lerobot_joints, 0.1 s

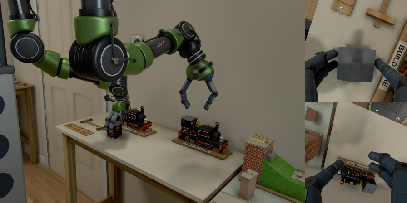R joints -1 -5 111 -36 -88 -118, 455 -278 235, 0 0 -100, -42 91 0, 46, tips 0 -32 145, 12 31 147, -12 31 147. L joints -28 0 73 -44 -59 -123, 443 132 51, -8 26 -96, 96 28 -1, 69, tips 0 44 146, 12 -43 146, -12 -43 147. Torso joints 815. Base. Camera -269 -682 452, 74 62 -25, 65 -76 4
{"right_j1.pos": -1.4, "right_j2.pos": -5.2, "right_j3.pos": 111.4, "right_j4.pos": -36.3, "right_j5.pos": -87.9, "right_j6.pos": -118.1, "right_grip.pos": 37, "right_thumb_x.pos": 0.0, "right_thumb_y.pos": -32.1, "right_thumb_z.pos": 145.5, "right_index_x.pos": 11.5, "right_index_y.pos": 31.5, "right_index_z.pos": 146.8, "right_middle_x.pos": -11.5, "right_middle_y.pos": 31.4, "right_middle_z.pos": 146.7, "left_j1.pos": -28.1, "left_j2.pos": -0.1, "left_j3.pos": 73.1, "left_j4.pos": -44.1, "left_j5.pos": -59.0, "left_j6.pos": -122.8, "left_grip.pos": 55, "left_thumb_x.pos": 0.0, "left_thumb_y.pos": 43.5, "left_thumb_z.pos": 145.5, "left_index_x.pos": 11.5, "left_index_y.pos": -42.6, "left_index_z.pos": 146.4, "left_middle_x.pos": -11.5, "left_middle_y.pos": -42.6, "left_middle_z.pos": 146.6, "t1.pos": 815.3, "forward.pos": 0.0, "left.pos": 0.0, "turn_left.pos": 0.0}

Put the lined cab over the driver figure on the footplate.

{"right_j1.pos": -1.4, "right_j2.pos": -5.3, "right_j3.pos": 111.4, "right_j4.pos": -36.2, "right_j5.pos": -87.9, "right_j6.pos": -118.1, "right_grip.pos": 37, "right_thumb_x.pos": 0.0, "right_thumb_y.pos": -31.4, "right_thumb_z.pos": 145.4, "right_index_x.pos": 11.5, "right_index_y.pos": 31.7, "right_index_z.pos": 146.7, "right_middle_x.pos": -11.5, "right_middle_y.pos": 31.6, "right_middle_z.pos": 146.6, "left_j1.pos": -28.1, "left_j2.pos": 1.4, "left_j3.pos": 67.4, "left_j4.pos": -46.0, "left_j5.pos": -55.9, "left_j6.pos": -119.1, "left_grip.pos": 54, "left_thumb_x.pos": 0.0, "left_thumb_y.pos": 41.6, "left_thumb_z.pos": 145.5, "left_index_x.pos": 11.5, "left_index_y.pos": -40.8, "left_index_z.pos": 146.4, "left_middle_x.pos": -11.5, "left_middle_y.pos": -40.7, "left_middle_z.pos": 146.6, "t1.pos": 815.3, "forward.pos": 0.0, "left.pos": 0.1, "turn_left.pos": 0.0}
